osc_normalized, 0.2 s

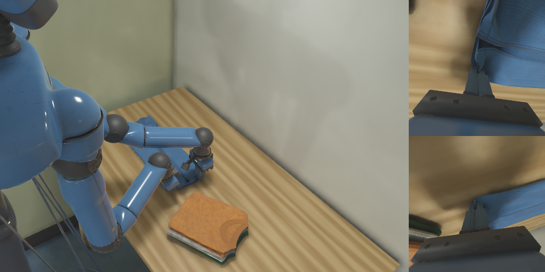R 491 4 820, 36 20 -91, 0 98 21, 4. L 625 1 817, 9 12 -99, 0 99 12, 4. Base. Camera -149 -930 2016, 50 59 -64, 80 -60 6

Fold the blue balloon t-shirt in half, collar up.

[0.001, 0.001, 0.003, -0.008, -0.002, 0.000, 0.90, -0.001, 0.005, 0.001, 0.000, 0.000, 0.000, 0.91, 0.000, 0.000, 0.000]
